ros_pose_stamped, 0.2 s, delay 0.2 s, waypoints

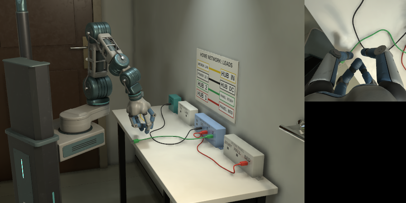R 260 -247 66, 25 -7 -97, -25 -97 0, 22, tips 0 -20 157, 35 0 157, 0 20 157, 12 0 137. Base. Camera -942 -1349 666, 72 63 -28, 66 -75 0
pose: {position: {x: 0.2605, y: -0.2467, z: 0.0658}, orientation: {x: 0.984, y: -0.126, z: 0.128, w: 0.019}}
gripper: {position: 0.0217}
thumb: {thumb_x: 0.0000, thumb_y: -0.0203, thumb_z: 0.1570}
index: {index_x: 0.0350, index_y: 0.0000, index_z: 0.1573}
middle: {middle_x: 0.0000, middle_y: 0.0204, middle_z: 0.1570}
ring: {ring_x: 0.0117, ring_y: 0.0000, ring_z: 0.1372}
base: {forward: 0.0000, left: 0.0000, turn_left: 0.000}

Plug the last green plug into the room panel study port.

pose: {position: {x: 0.2554, y: -0.2379, z: 0.0498}, orientation: {x: 0.985, y: -0.121, z: 0.120, w: 0.017}}
gripper: {position: 0.0216}
index: {index_x: 0.0351, index_y: 0.0000, index_z: 0.1572}
middle: {middle_x: 0.0000, middle_y: 0.0203, middle_z: 0.1571}
ring: {ring_x: 0.0113, ring_y: 0.0000, ring_z: 0.1369}
base: {forward: -0.0001, left: 0.0000, turn_left: 0.000}
